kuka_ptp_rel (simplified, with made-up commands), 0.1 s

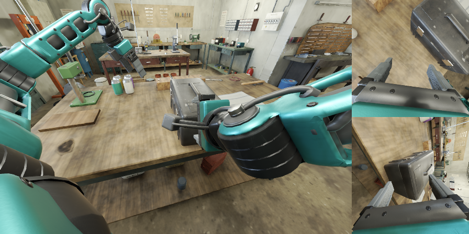R joints 136 0 -116 127 43 -51 -148, 373 122 228, 67 52 -53, 42 33 85, 94. L joints 101 77 -74 87 -88 91 -1, 484 470 283, 41 -9 -91, -21 -98 0, 93. Torso joints 200. Camera 115 44 438, 68 40 -61, 51 -86 0

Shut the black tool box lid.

R: PTP_REL {A1 1.57, A2 1.11, A3 0.96, A4 1.54, A5 1.60, A6 -0.02, A7 -0.24}
L: PTP_REL {A1 -0.03, A2 -0.02, A3 -0.02, A4 -0.10, A5 0.01, A6 -0.04, A7 -0.07}
